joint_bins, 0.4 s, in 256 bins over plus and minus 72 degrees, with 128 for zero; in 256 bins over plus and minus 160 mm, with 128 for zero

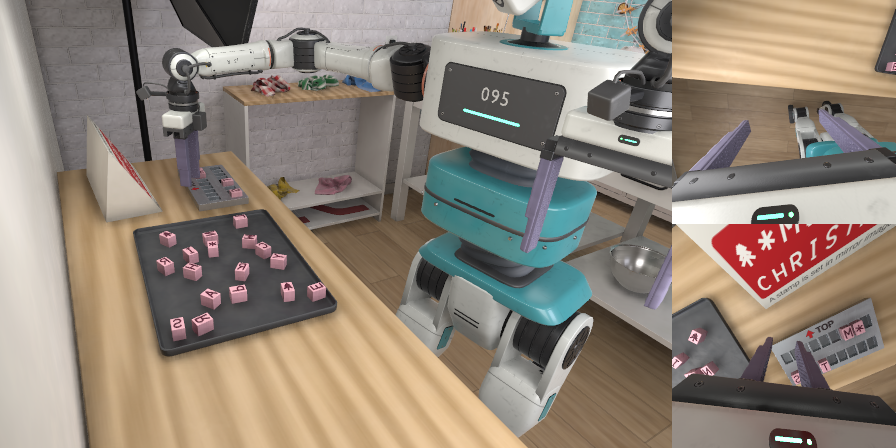R joints 70 88 -74 79 -90 86 40, 372 -617 76, 0 -1 -100, -75 -67 1, 42. L joints 105 63 -71 132 118 -109 77, 290 241 255, 0 0 -100, 4 -100 0, 128. Torso joints 388. Base. Camera 810 375 530, -60 -64 -48, -75 66 6

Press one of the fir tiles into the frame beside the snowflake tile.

138 104 123 130 121 133 83 84 128 128 128 128 128 128 128 255 129 128 128 128
